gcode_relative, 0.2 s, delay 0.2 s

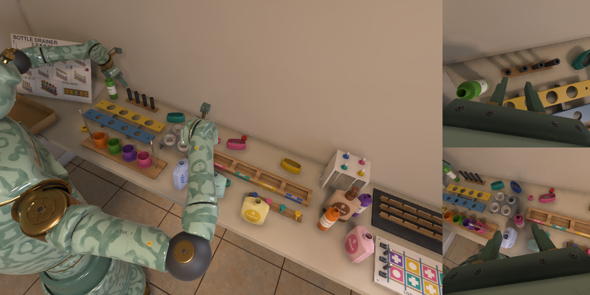R 508 -251 287, 45 46 -77, 71 -70 0, 61. L 628 394 148, 40 -5 -92, -17 -99 -2, 36. Base. Camera 80 -655 902, 55 39 -74, 65 -76 8

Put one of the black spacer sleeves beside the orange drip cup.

T2 G91 G1 X8.6 Y6.1 Z-9.2 A-0.3 B-0.7 C4.6 S35.8
